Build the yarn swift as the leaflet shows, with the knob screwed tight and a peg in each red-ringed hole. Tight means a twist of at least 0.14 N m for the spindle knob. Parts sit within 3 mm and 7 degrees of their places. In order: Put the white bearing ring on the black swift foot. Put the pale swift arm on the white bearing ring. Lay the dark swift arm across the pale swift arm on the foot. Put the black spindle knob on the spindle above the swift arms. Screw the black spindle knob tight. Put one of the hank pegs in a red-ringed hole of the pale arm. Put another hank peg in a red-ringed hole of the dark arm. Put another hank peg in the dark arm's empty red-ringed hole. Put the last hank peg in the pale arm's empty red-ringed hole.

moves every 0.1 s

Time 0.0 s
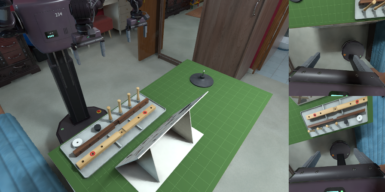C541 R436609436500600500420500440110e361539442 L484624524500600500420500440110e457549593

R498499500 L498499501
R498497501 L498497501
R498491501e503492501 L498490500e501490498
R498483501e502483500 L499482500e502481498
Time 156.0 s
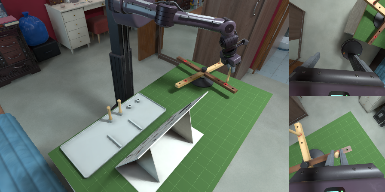C541 R621649473540590515535500406017e519570469 L595604619499600500451500413110e542529672

R496499499
hold
hold
hold
hold
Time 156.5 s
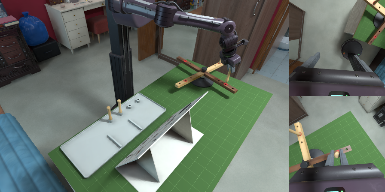C541 R621649473540590515535500406017e519570468 L595604619499600500451500413110e542529672

R498500500
R498501500
R498503500
R498504499
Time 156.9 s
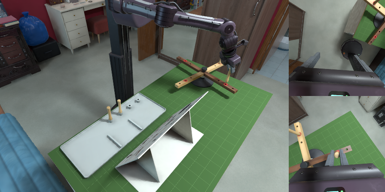C541 R621650473540590515535500406017e519570469 L595604619499600500451500413110e542529672

R498504499
R498504500
R497505501
R497506500
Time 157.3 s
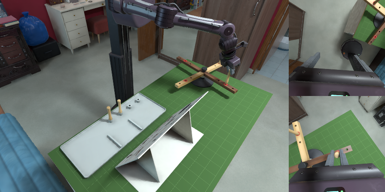C541 R621652473540590515535499406017e519572469 L595604619499600500451500413110e542529672

R497507500
R498506500
R498505500
R498503500
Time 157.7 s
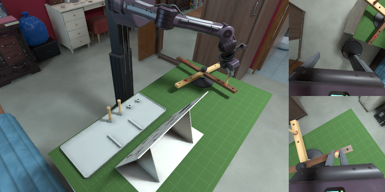C541 R621655473540590515535500406017e520573470 L595604619499600500451500413110e542529672

hold
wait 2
R497499500500500500519
hold
hold
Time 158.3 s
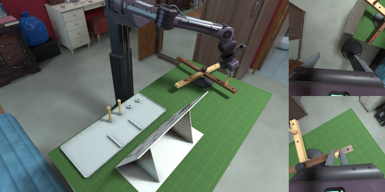C541 R621656473540590515535500406017e520573470 L595604619499600500451500413110e542529672

hold
hold
hold
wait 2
R498496500
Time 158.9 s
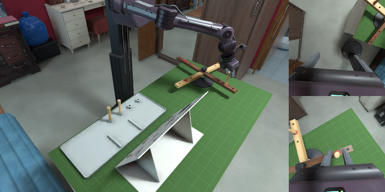C541 R621656473540590515535500406036e520573470 L595604619499600500451500413110e542529672

R498490500
R495484498e498489497
R490481495500501500500
R482483489501502500500
